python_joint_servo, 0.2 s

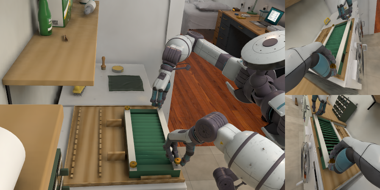R joints 142 70 -93 134 92 -59 16, 575 -171 96, 0 0 -100, 65 76 0, 19, tips 21 37 153, 33 76 154, 9 77 154. L joints 124 78 -73 131 97 -64 2, 577 246 93, 0 1 -100, -63 78 0, 20, tips 21 -36 154, 34 -76 154, 9 -78 154. Torso joints 267. Base. Camera 873 1059 825, -14 -87 -48, -99 12 7
right.servo_j([2.481, 1.230, -1.621, 2.332, 1.607, -1.034, 0.281])
right.gripper.move(0.019)
right.move_thumb(0.021, 0.037, 0.153)
right.move_index(0.033, 0.076, 0.154)
right.move_middle(0.009, 0.077, 0.154)
left.servo_j([2.161, 1.367, -1.280, 2.280, 1.696, -1.117, 0.036])
left.gripper.move(0.020)
left.move_thumb(0.021, -0.036, 0.154)
left.move_index(0.034, -0.076, 0.154)
left.move_middle(0.009, -0.078, 0.154)
torso.move(0.267)
base.move(0.000, 0.000, 0.000)

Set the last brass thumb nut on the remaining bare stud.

right.gripper.move(0.004)
right.move_thumb(0.022, 0.047, 0.151)
right.move_index(0.033, 0.072, 0.153)
right.move_middle(0.009, 0.073, 0.152)
left.servo_j([2.157, 1.368, -1.281, 2.281, 1.692, -1.114, 0.036])
left.gripper.move(0.005)
left.move_thumb(0.021, -0.043, 0.152)
left.move_index(0.033, -0.073, 0.154)
left.move_middle(0.009, -0.075, 0.153)
